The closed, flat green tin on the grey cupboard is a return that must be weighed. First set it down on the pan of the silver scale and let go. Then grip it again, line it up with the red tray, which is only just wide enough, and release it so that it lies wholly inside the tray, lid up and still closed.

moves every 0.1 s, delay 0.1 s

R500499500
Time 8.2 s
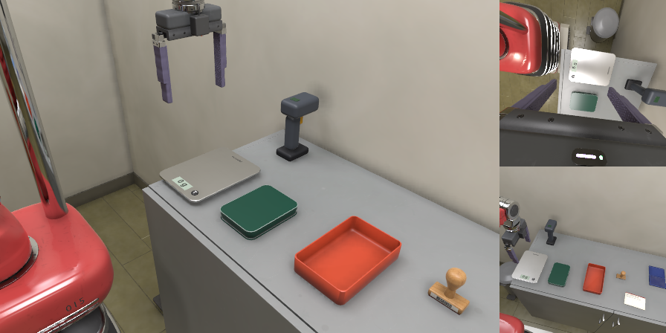C532 R469580466500600501576499566128

R501500499500497500500
R503502498500493500500
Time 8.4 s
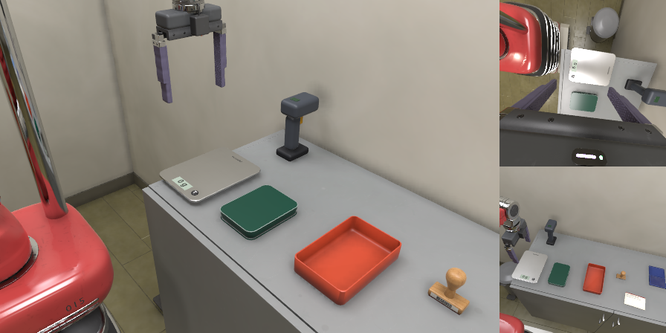C532 R470580466500600501574499567128

R506505495500488500500
R509508493500483500500
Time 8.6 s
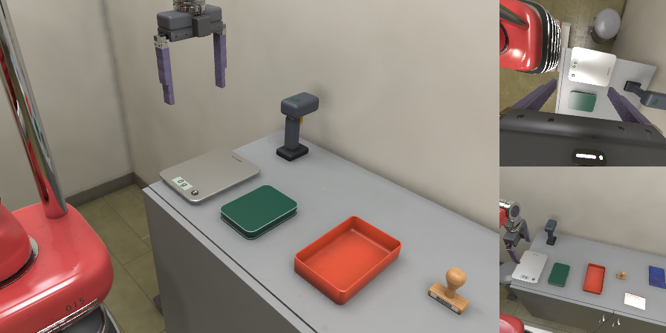C532 R471581465500600501569499572128

R513511490500481500500
R516513487500481500500
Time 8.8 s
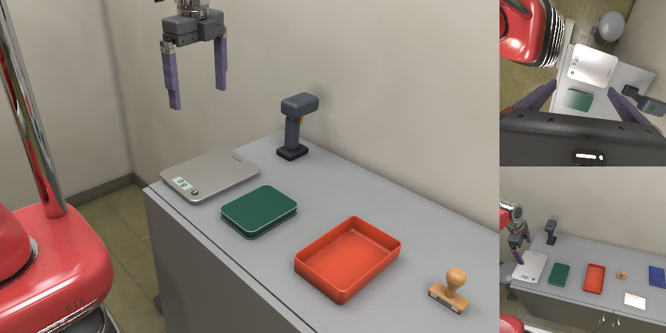C532 R473584463500600501558499581128

R518516485500481500500
R520518484499481500500
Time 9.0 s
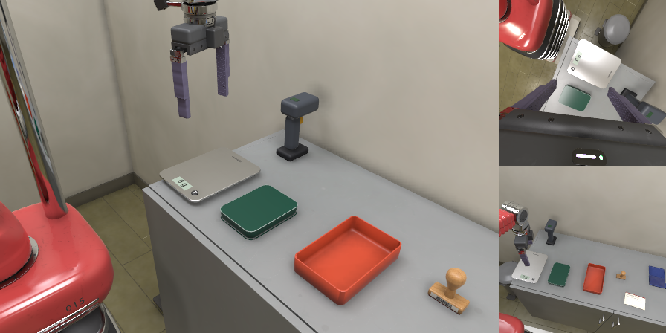C532 R477587460500600501546499589128

R521519483499481500500
R521520483500481500500
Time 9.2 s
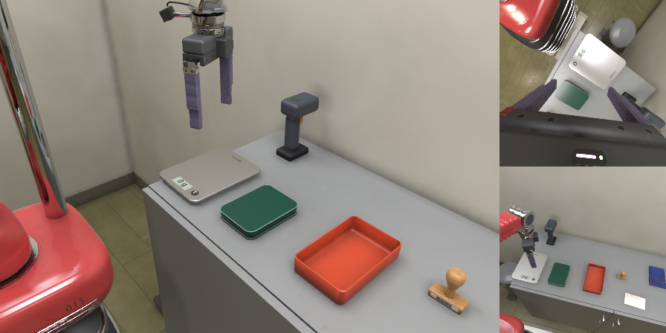C532 R481591456499600501533500594128

R520520483500481500500
R520520484500481499500
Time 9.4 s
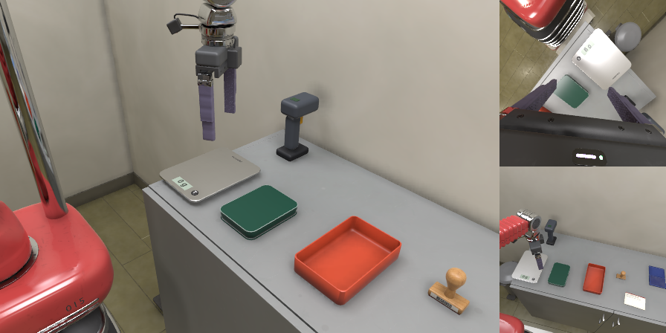C532 R486596453499600501520499598128

R520521484500481499500
R520522485500481500500
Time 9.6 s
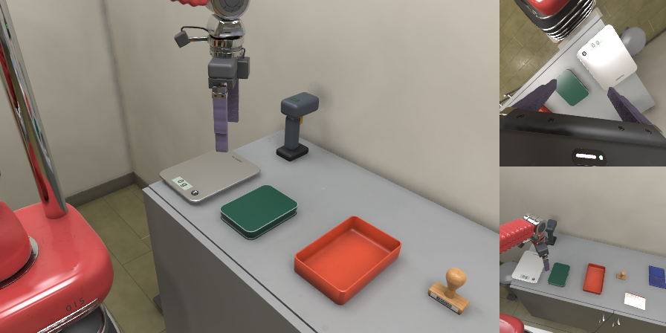C532 R490600449500600501506499600128

R520522485499482500500
R519523485499482499500
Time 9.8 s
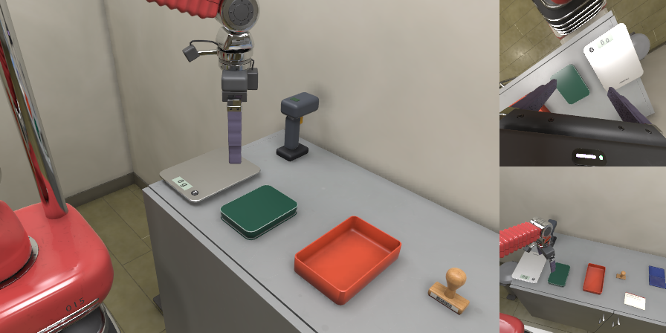C532 R494605446499600501492499600128

R518523485500481499500
R517524485500481500500
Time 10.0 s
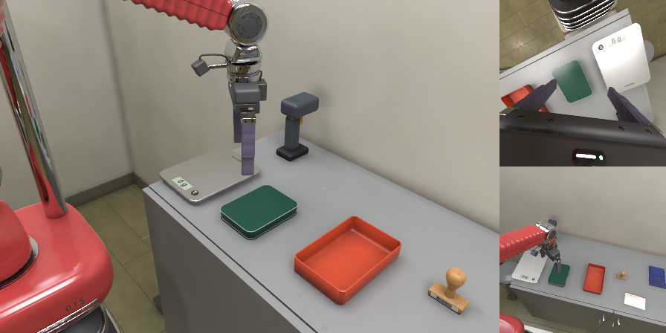C532 R498610443500600500479500598128

R516523487500481500500
R515522489500481499500
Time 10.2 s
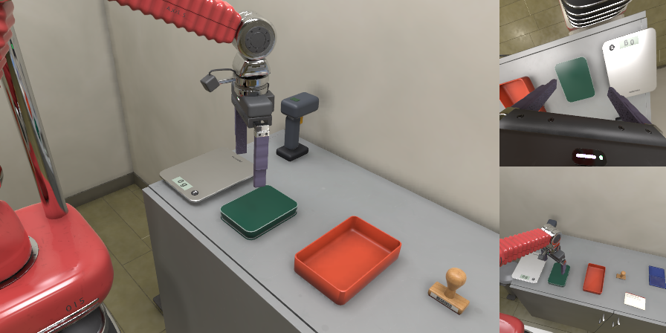C532 R501616440499600500465499594128

R512520490500481499500
R509517492499481500500
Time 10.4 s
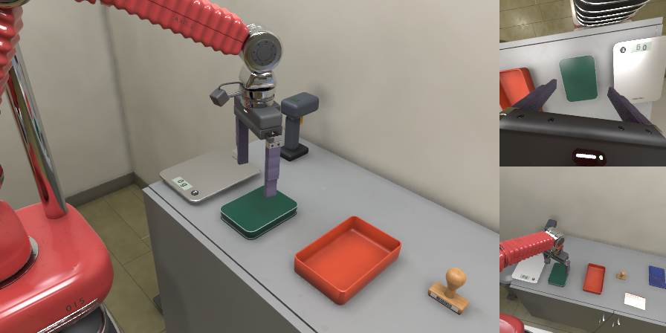C532 R504620438500600501452499588128

R506512495499483500500
R505507497500486500500
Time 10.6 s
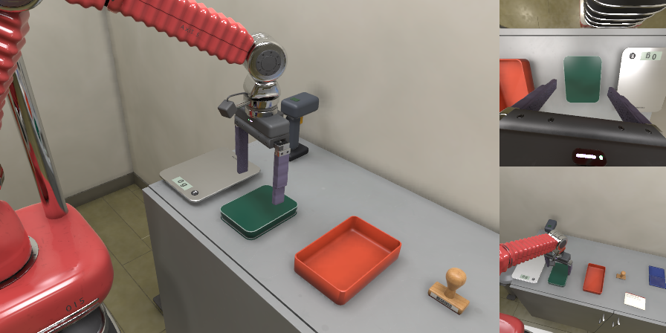C532 R506623437499600500441500581128

R503504498500491499500
hold
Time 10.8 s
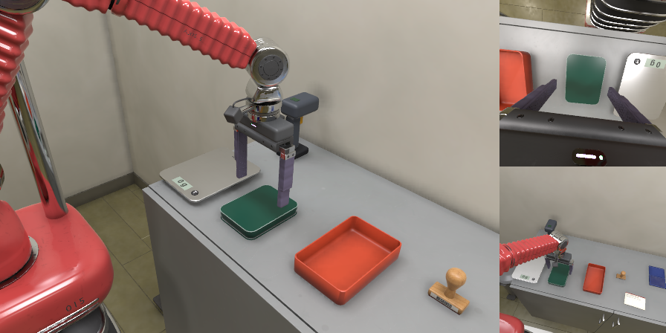C532 R507624436500600500436500576128

hold
hold
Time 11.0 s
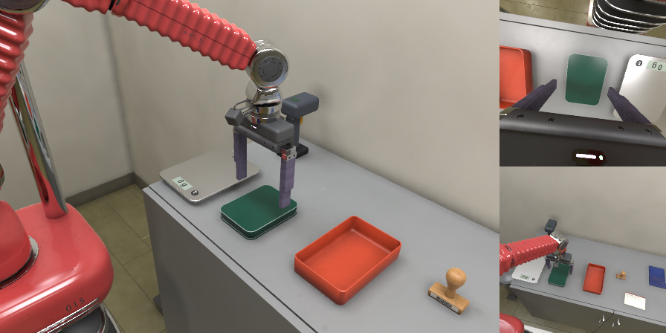C532 R507625436500600500435500576128

R500499500
hold
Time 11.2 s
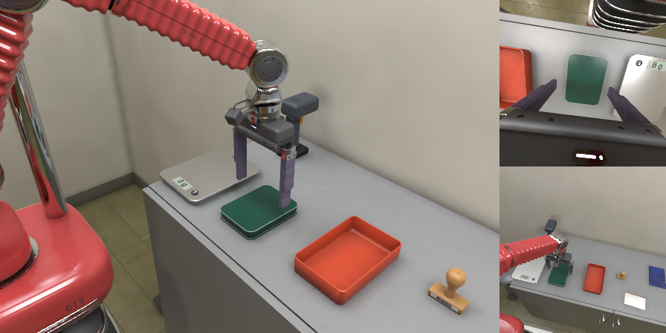C532 R507624436500600500435500576128

hold
R500498500
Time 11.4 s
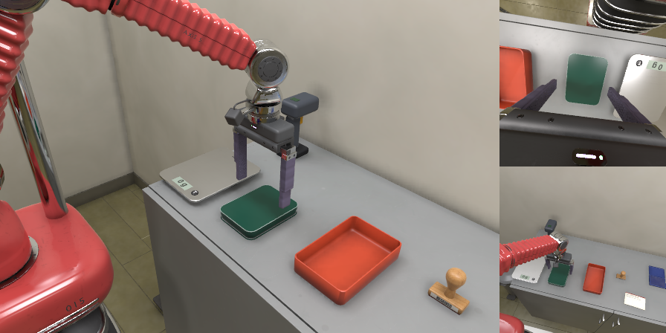C532 R507625436500600500435500576128

hold
hold
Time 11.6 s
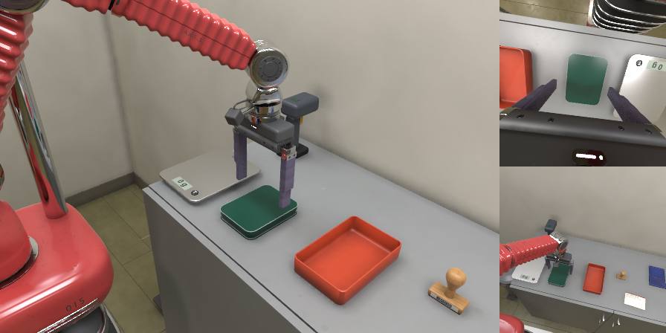C532 R507624436500600500435500576128

R499500500
R498506501
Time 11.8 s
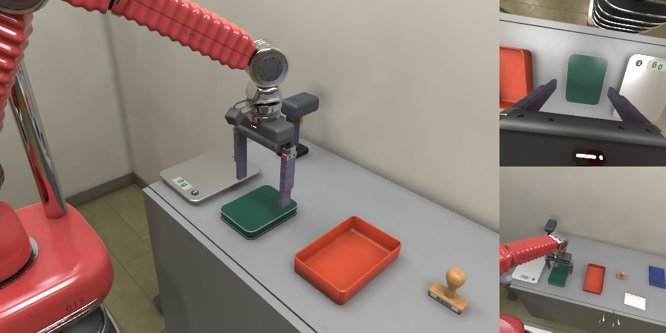C532 R506624436500600500435500576128

R497513502500499501500
R497522503
